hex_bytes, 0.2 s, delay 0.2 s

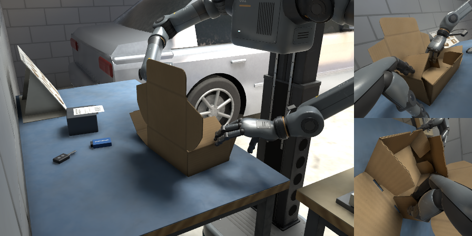R -61 453 992, -44 85 -27, 56 3 -83, 0, tips 15 37 123, 24 53 125, 6 50 124, -16 83 125. L 171 427 845, -46 81 37, 88 47 7, 96, tips 17 13 122, 28 -98 126, 6 -107 124, -18 -107 121. Base. Camera 1306, 0 38 93, 100 1 0

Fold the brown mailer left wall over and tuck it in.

800800800800800800FF680080080080080080080080080080080080089977B8239487646CE2AB8007938067F282E7EA80087A80080D875800800800800
